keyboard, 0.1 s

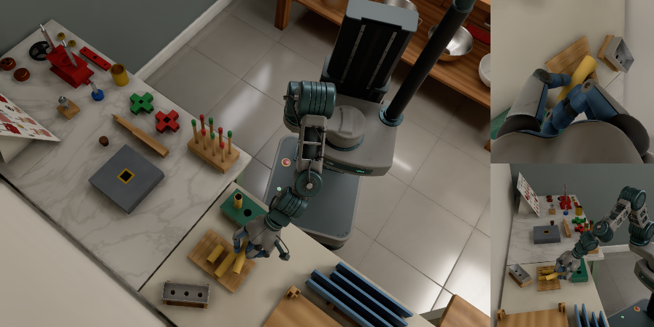R 40 1262 314, -46 83 -32, -87 -34 36, 20, tips 0 -16 157, -23 0 94, 0 23 159, 17 0 124. Base. Camera 1335, 3 90 44, 100 -3 0

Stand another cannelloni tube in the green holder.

> d2 r6 w13 i5 q5 j5 x15
